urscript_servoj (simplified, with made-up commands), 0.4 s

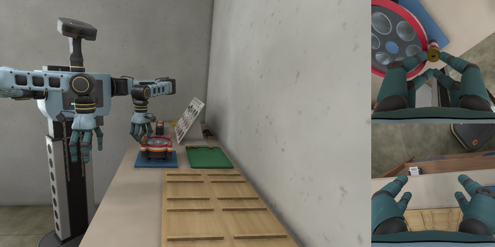R joints 103 41 -99 95 -81 88 102, 501 -163 162, 2 1 -100, -66 75 -1, 87, tips 19 -52 131, 19 52 131, -19 52 131, -19 -52 131. L joints 96 44 -96 117 -88 87 -14, 405 124 122, 0 0 -100, 6 -100 0, 17, tips 18 17 129, 19 -16 131, -19 -5 129, -19 4 129. Torso joints 704. Base. Camera 1146 -446 422, -62 75 -23, 76 65 5
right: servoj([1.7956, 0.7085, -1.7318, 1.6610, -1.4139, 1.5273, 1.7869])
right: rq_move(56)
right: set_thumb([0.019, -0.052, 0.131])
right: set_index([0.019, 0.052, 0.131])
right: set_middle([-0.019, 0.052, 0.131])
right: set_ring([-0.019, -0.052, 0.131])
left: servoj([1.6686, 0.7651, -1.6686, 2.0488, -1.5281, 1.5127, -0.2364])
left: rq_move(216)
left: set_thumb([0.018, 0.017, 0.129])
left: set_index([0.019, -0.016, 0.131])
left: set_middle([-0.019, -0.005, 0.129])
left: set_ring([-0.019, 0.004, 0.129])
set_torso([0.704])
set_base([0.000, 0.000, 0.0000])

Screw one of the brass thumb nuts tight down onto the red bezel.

right: rq_move(55)
right: set_ring([-0.019, -0.052, 0.132])
left: servoj([1.6588, 0.7861, -1.6590, 2.0556, -1.5335, 1.5190, -0.5501])
left: rq_move(250)
left: set_thumb([0.018, -0.012, 0.113])
left: set_index([0.019, 0.028, 0.096])
left: set_middle([-0.019, 0.034, 0.094])
left: set_ring([-0.019, -0.034, 0.094])
